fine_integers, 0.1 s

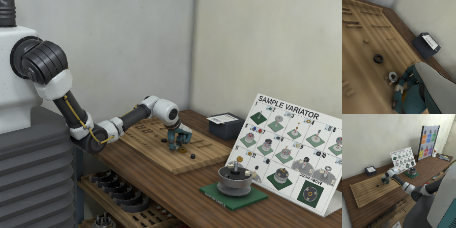R 601 -147 9, 3 0 -100, 97 22 3, 3, tips 18 33 106, 19 58 108, 7 44 64, -10 41 57, -22 41 51. Base. Camera -697 -1370 761, 68 66 -32, 71 -71 4
60134,-14701,908,19476,24376,350,295,1751,3328,10627,1877,5807,10755,668,4441,6356,-1004,4131,5656,-2160,4100,5118,0,0,0

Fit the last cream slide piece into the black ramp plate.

60206,-14775,852,19454,24399,360,0,1813,3784,10375,1968,5195,10442,668,4479,6316,-1021,4345,5545,-2164,4208,5113,5,1,-4
